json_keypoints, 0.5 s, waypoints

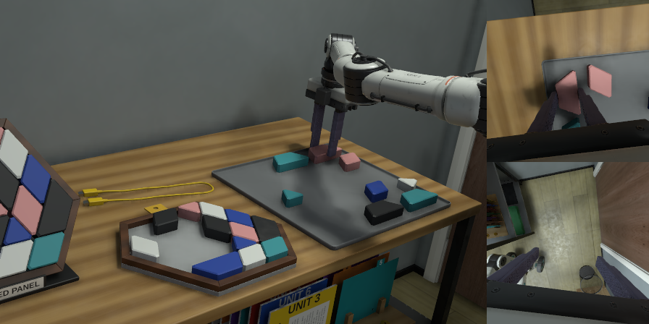R 483 -473 226, 0 0 -100, 0 -100 0, 128. L 630 214 33, 0 0 -100, -93 -36 0, 46. Base. Camera -821 1101 692, 83 -39 -39, -37 -92 11
{"right": {"points": [483.4, -473.0, 346.2, 483.5, -399.0, 226.2, 483.4, -547.0, 226.2]}, "left": {"points": [630.2, 213.9, 152.6, 599.2, 201.7, 32.8, 660.5, 225.6, 32.5]}, "base": [0.0, 0.0, 0.000]}

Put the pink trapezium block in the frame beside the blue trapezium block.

{"right": {"points": [483.3, -473.0, 345.9, 483.4, -399.0, 225.9, 483.3, -547.0, 225.9]}, "left": {"points": [626.7, 217.3, 189.9, 600.5, 206.3, 70.0, 652.0, 227.9, 69.7]}, "base": [-0.2, 0.0, 0.000]}
